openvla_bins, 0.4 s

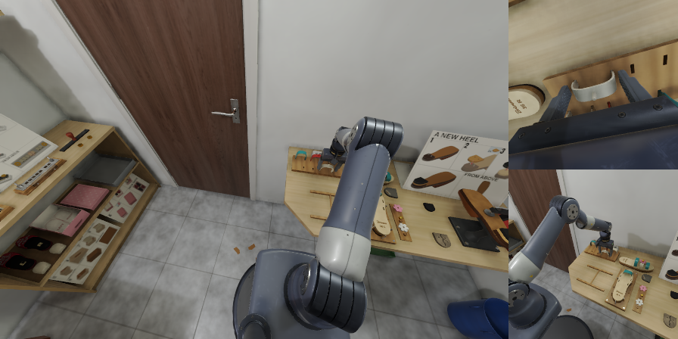R 392 -8 907, 0 61 79, -98 -15 11, 80. Base. Camera 760, 0 -61 -79

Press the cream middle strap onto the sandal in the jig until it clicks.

128 127 128 128 128 128 132 128 128 128
